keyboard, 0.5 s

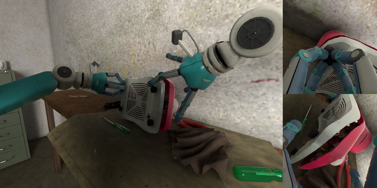R 81 61 379, -47 50 73, 88 21 43, 112, tips 0 -63 123, 95 0 110, 0 62 123, -92 0 112. L -80 89 571, 85 22 49, 23 -97 3, 13, tips 0 12 122, 13 0 122, 0 -14 122, -13 0 122. Head 44 12. Camera 234, 0 21 98, 100 0 0

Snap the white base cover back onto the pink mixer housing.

R> x1 L> d3 f1 w3 k1 x13
